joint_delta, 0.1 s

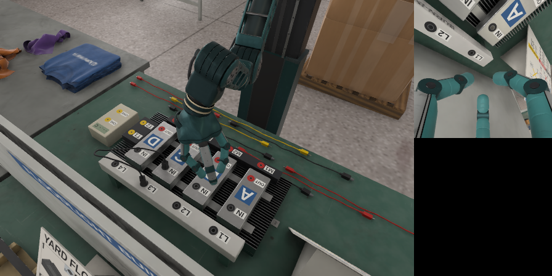R joints -13 40 88 -18 -111 -95, 602 145 285, 17 44 -88, -28 88 38, 32, tips 0 -23 153, 22 13 153, -21 12 153. Torso joints 811. Base. Camera 890 317 769, -56 -37 -74, -57 82 3

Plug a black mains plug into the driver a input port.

R464443534566514604479t500511496i486492494m513492494 B500500500
